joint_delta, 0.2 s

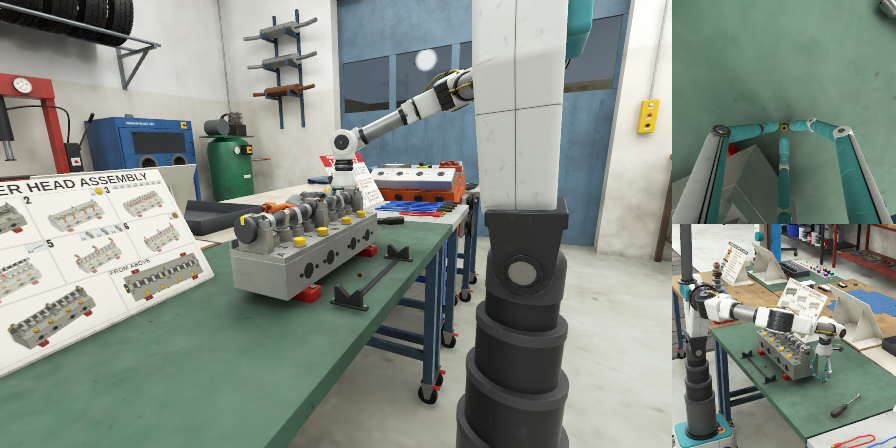R joints 103 62 -123 86 -81 66 -16, 538 -376 805, 0 4 -100, -82 -58 -3, 20, tips 0 -16 199, 14 8 200, -14 8 199. Torso joints 327. Base. Camera -12 522 1083, 53 -82 -23, -84 -54 -4

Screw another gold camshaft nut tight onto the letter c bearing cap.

R486497500494498486498499t500500500i500500500m500500500 B500500500
